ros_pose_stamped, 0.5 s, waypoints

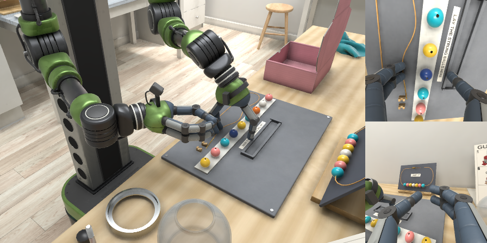R 559 -168 141, 94 34 0, 34 -94 0, 14, tips 0 -16 146, 12 15 147, -12 15 147. L 549 -15 23, 14 0 -99, 99 5 14, 80, tips 0 49 146, 12 -48 146, -12 -48 147. Base. Camera 824 -615 523, -49 65 -59, 80 60 0
right_pose: {position: {x: 0.5586, y: -0.1679, z: 0.1408}, orientation: {x: -0.697, y: -0.124, z: -0.695, w: 0.123}}
right_gripper: {position: 0.0139}
right_thumb: {thumb_x: 0.0000, thumb_y: -0.0161, thumb_z: 0.1456}
right_index: {index_x: 0.0115, index_y: 0.0149, index_z: 0.1465}
right_middle: {middle_x: -0.0115, middle_y: 0.0149, middle_z: 0.1465}
left_pose: {position: {x: 0.5492, y: -0.0145, z: 0.0233}, orientation: {x: 0.689, y: 0.721, z: 0.047, w: 0.051}}
left_gripper: {position: 0.0797}
left_thumb: {thumb_x: 0.0000, thumb_y: 0.0489, thumb_z: 0.1458}
left_index: {index_x: 0.0115, index_y: -0.0479, index_z: 0.1465}
left_middle: {middle_x: -0.0115, middle_y: -0.0480, middle_z: 0.1467}
base: {forward: 0.0000, left: 0.0000, turn_left: 0.000}

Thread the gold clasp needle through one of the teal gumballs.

right_pose: {position: {x: 0.5589, y: -0.1678, z: 0.1404}, orientation: {x: -0.697, y: -0.127, z: -0.695, w: 0.122}}
right_gripper: {position: 0.0143}
right_thumb: {thumb_x: 0.0000, thumb_y: -0.0159, thumb_z: 0.1459}
right_index: {index_x: 0.0115, index_y: 0.0145, index_z: 0.1465}
right_middle: {middle_x: -0.0115, middle_y: 0.0145, middle_z: 0.1465}
left_pose: {position: {x: 0.5449, y: 0.0147, z: 0.0213}, orientation: {x: 0.687, y: 0.723, z: 0.046, w: 0.049}}
left_gripper: {position: 0.0798}
left_thumb: {thumb_x: 0.0000, thumb_y: 0.0492, thumb_z: 0.1458}
left_index: {index_x: 0.0115, index_y: -0.0477, index_z: 0.1468}
left_middle: {middle_x: -0.0115, middle_y: -0.0477, middle_z: 0.1468}
base: {forward: 0.0001, left: -0.0001, turn_left: 0.000}
